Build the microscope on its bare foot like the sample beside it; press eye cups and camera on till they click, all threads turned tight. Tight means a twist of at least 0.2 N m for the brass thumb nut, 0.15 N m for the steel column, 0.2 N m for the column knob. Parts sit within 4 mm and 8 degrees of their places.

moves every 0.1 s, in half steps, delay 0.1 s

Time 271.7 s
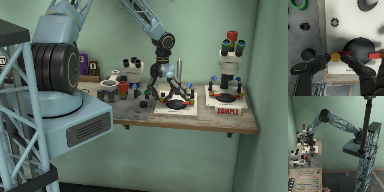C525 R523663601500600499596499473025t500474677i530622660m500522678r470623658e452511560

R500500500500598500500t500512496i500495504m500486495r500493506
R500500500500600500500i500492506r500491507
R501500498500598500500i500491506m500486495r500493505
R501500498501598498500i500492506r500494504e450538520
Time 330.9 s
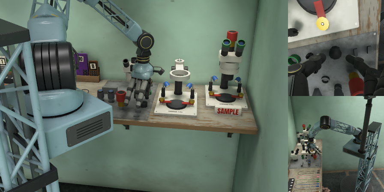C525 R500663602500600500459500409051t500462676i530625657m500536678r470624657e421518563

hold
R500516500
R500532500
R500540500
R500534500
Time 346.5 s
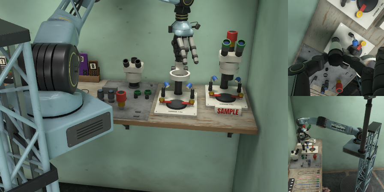C525 R546621632501600499526499403033t500470675i530609669m500526678r470613666e452529568

R497498501501590498500r500492505
R497498501500592500500r500492505
R499500502500592500500i500502498r500492504
R499498502502592501500
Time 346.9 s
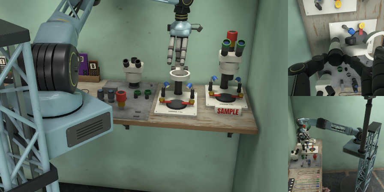C525 R545621632501600499463499407033t500470675i530606672m500526678r470603672e449532570

R497498503503590499500
R499498504500590500500r500496502
R499498504500590500500
R499498504500592500500
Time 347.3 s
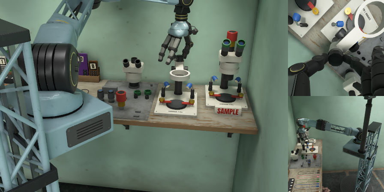C525 R545621632500600499415500447033t500470675i530602674m500526678r470597675e448536571

R499498504501590498500e489522507
R500498504501588498500
R500498504501588498500
R500498504503588499500
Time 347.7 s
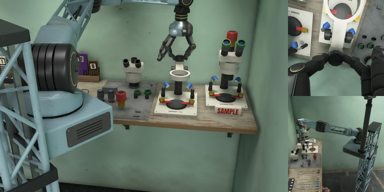C525 R545621632500600499401501515033t500470675i530602674m500526678r470594677e446541572

R500498504501588498500
R500498504500588500500
R502498505500588500500
R503498503501588498500
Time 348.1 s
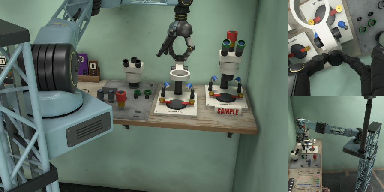C525 R545621632500600499423501564033t500469676i530602674m500525678r470594677e446543573

R503498503501586498500
R503498503501586498500
R503498503500588500500
R504498501500588500500
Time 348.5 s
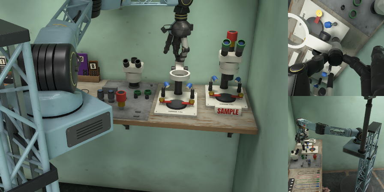C525 R545621632501600500480501598033t500469676i530602674m500525678r470594677e445546574

R504498501500588500500
R504498501501588498500e499518504
R504498500501588498500e495538507
R503498499500576500500e498538506
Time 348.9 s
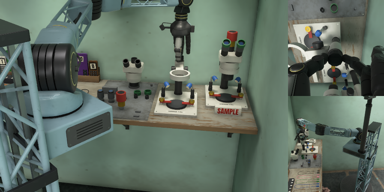C525 R545621633501600500541500591033t500469676i530602674m500525678r470594677e445550574

R503498499500544500500
R503498499
hold
hold
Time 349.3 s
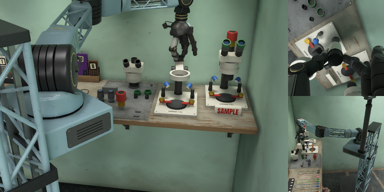C525 R545621633501600500564500577033t500469676i530602674m500525678r470594677e445553575

Rt500511497i500504498m500484495
R502498501500492500500t500502499i500501500m500497499
R502498501500462500500t500499500m500501500e507462494
R500498500500432500500
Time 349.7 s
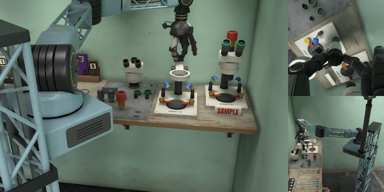C525 R545622633501600499556500583035t500467676i530602674m500526678r470594677e445551575

R500498500500414500500t500499500m500501500e507460494
R501502498500412500500m500501500
R500500500500410500500t500497500i500506497m500505500r500506497
R501498498500412500500t500497500
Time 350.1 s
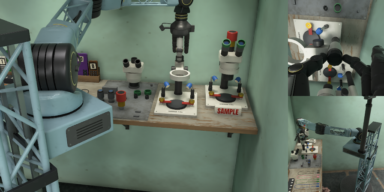C525 R545621633501600500507500600039t500465676i530601675m500527678r470595677e446545574

R498498499500412500500i500508495m500505500r500509495
R498500499498412499500t500499500i500513491r500516491
R500500500498412499500t500501500i500512491r500516490
R500500500500412500500t500502500i500507495r500516489
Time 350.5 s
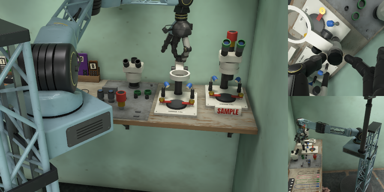C525 R545621633501600500448501585046t500463676i530612667m500532678r470609669e446542573

R501498498500412500500i500505496r500511491
R499498497500412500500i500505496r500508493
R501498498500412500500i500505496
R500500500500412500500i500505496r500505496
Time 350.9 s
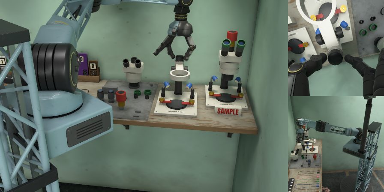C525 R545621633501600500405501532045t500465676i530616664m500533678r470620661e447538572

R501500498500412500500i500505496
R498500499500412500500i500505496
R501500498500412500500i500505495
R501498498500412500500e504488495
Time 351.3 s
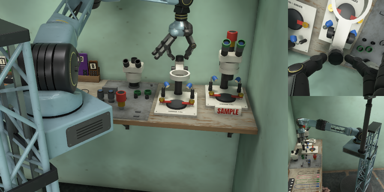C525 R545621632501600500402501479045t500465676i530621660m500533678r470623659e448535571

R501500498498410499500i500504496
R500500500498408499500i500503497
R500500500500408500500i500503497
R503498499500410500500
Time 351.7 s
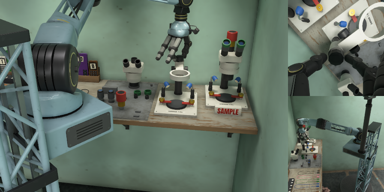C525 R545621632501600500440500420045t500465676i530619662m500533678r470623659e450531569

R501498498500410500500i500503497
R500498500500408500500i500503497
R501498498500408500500i500506494
R501500498499408502500
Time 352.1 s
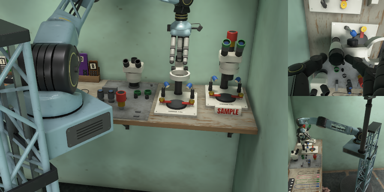C525 R545621632501600500492500400045t500465676i530617663m500533678r470623659e451528568

R502500501500408500500
R502498501500408500500r500502498
R500500500500410500500
R500500500500410500500
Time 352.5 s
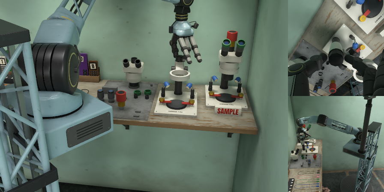C525 R545621632501600499553499415045t500465676i530619662m500533678r470623659e454524566

R502500501500408500500r500503497
R501498498500406500500
R500498500500410500500
R500498500500438500500
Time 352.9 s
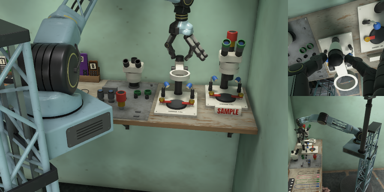C525 R546621632501600500596499472045t500465676i530619662m500533678r470623659e459519563

hold
R500500500500496500500
hold
hold
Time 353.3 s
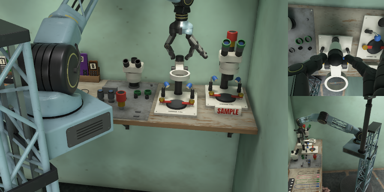C525 R546621632501600500599499484045t500465676i530619662m500533678r470622659e459518562

R501500498500502500500t500503500m500496500r500502498
R501500498500504500500t500505500m500495500
R501500498500506500500t500505500m500495500
R500500500500514500500t500501500m500495500
R501500498500544500500t500501500m500499500
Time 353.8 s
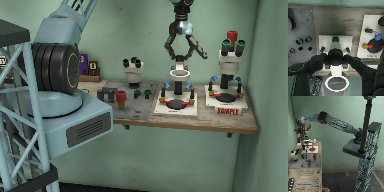C525 R546622632501600500598499480038t500468676i530619662m500529678r470621660e459518563

R501500498500574500500t500507498i500504496m500490497r500502498
R499500497500590500500t500514496i500501499m500480493r500498502
R498500499500592500500t500519494i500497503m500474490r500494505e477528517
R500498500500592500500i500495504r500492506e474534518
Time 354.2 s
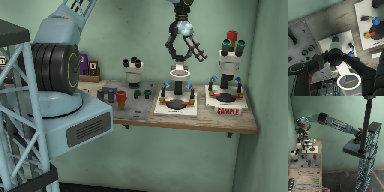C525 R546622632501600499581499442034t500469676i530618663m500526678r470620661e457521564

R500498500500592500500t500518494i500494504m500474490r500492506
R500498500500592500500i500494504r500493505
R498498499502590501500i500495504r500493505
R498498499501590498500i500493504r500494504
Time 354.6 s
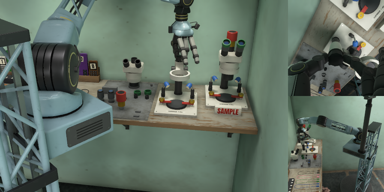C525 R545622632500600499523499403033t500470676i530610669m500526678r470611668e452527568

R498498499500592500500
R499498502500592500500r500499500
R500498500502590501500i500495502r500499500
R497498501501590498500i500495503r500498501
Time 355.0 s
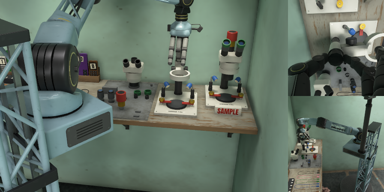C525 R545622632500600499467499405033t500471676i530604672m500526678r470605672e451530569

R497498501501592498500i500495503r500495503
R499498502500592500500i500495502r500495503
R499498502502590501500i500498501
R499498502502590501500
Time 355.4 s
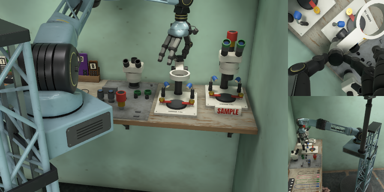C525 R545622632501600499418500443032t500471676i530598675m500526678r470602674e449534570

R499498502501592498500i500498500e486524508
R499498502501592498500i500499500
R499498504501590498500i500498500
R499498502500590500500
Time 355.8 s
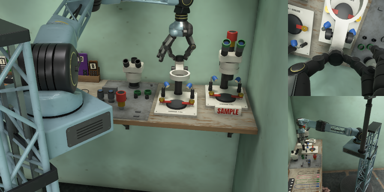C525 R545622632501600500401501511032t500470676i530595676m500526678r470600674e447539572

R501498503500588500500
R501498503500588500500
R501498503501588498500
R501498503501588498500
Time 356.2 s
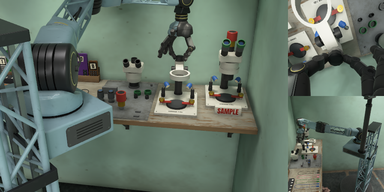C525 R545622632500600499426500567032t500470676i530594676m500526678r470600674e446542573

R501498503501588498500
R501498503500588500500
R501498503500588500500
R501498503500586500500
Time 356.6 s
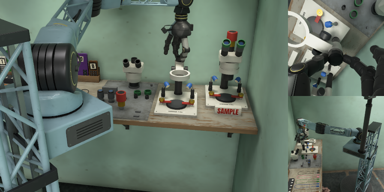C525 R545622632501600500471500596032t500470676i530595676m500525677r470600674e446544573

R501498503501586498500
R502498501500588500500
R502498501500588500500e499522504
R502498501500580500500e497542508
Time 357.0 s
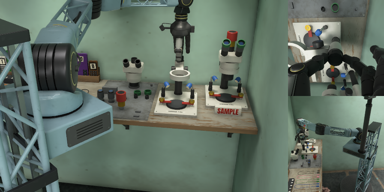C525 R545622632501600500531500595032t500470676i530595676m500525677r470600674e445547574

R502498501500550500500
R502498501500520500500
hold
hold
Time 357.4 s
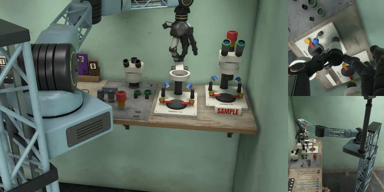C525 R545622632501600500564500577032t500470676i530595676m500525677r470600675e445552575

R502498501500498500500t500513496m500483494
R502496501500490500500t500504499m500495499
R502498501500462500500t500499500m500501500e505466493
R500498500500432500500e508448490
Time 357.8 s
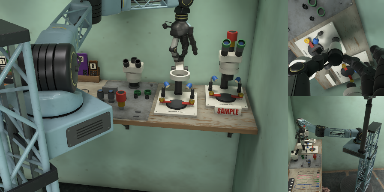C525 R545622633501600500556500583035t500468676i530595676m500526678r470600675e445550574

R500496500500414500500m500501500
R500498500500410500500t500500499m500501500
R499500502500410500500t500497500i500502499m500503500r500502499
R500500500500410500500t500497500m500504500
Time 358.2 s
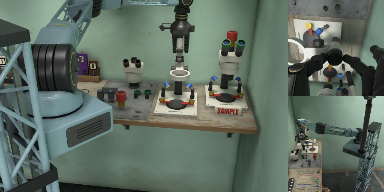C525 R545621633500600500499500600039t500465676i530595676m500528678r470600674e446544573

R501500498498410499500
R501500498498412499500i500503499r500502499
R501498498500412500500t500501500i500515492m500502500r500512492
R501498498500412500500i500520488r500513492
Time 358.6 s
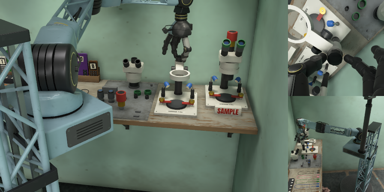C525 R545621633501600499448501585044t500464676i530598674m500531678r470603673e446542573

R499500497500412500500i500519488r500513491
R498500499500412500500i500514490m500501500r500511491
R500498500500412500500i500509493r500509492
R501498498500412500500r500507494
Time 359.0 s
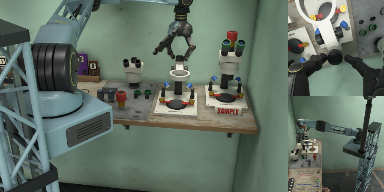C525 R545621632501600500408501539045t500465676i530620661m500533678r470618662e447538572

R498500499500412500500i500503497
R499500497500412500500r500502498
R501500498500410500500r500501499
R501500498500410500500i500501499
